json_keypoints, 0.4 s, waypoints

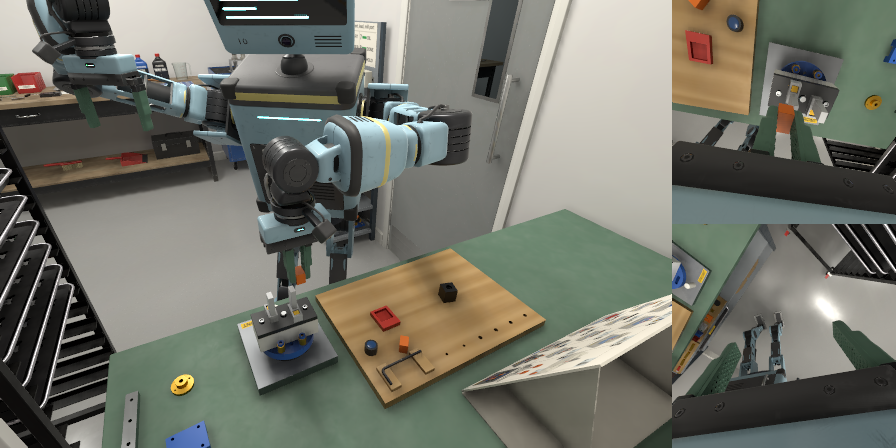R 410 -257 410, 0 0 -100, 0 -100 0, 110. L 542 135 196, 0 0 -100, 58 -81 0, 16. Base. Camera 1008 296 603, -83 -17 -53, -19 98 0
{"right": {"points": [409.5, -257.5, 530.1, 409.9, -192.5, 410.1, 409.9, -322.5, 410.0]}, "left": {"points": [542.5, 134.7, 316.3, 552.8, 120.1, 196.2, 531.6, 149.6, 196.3]}, "base": [0.0, 0.0, 0.000]}

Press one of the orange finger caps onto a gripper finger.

{"right": {"points": [409.4, -257.4, 529.8, 409.7, -192.2, 409.9, 409.7, -322.2, 409.8]}, "left": {"points": [547.0, 120.8, 308.0, 553.0, 112.7, 188.0, 541.3, 128.9, 188.0]}}
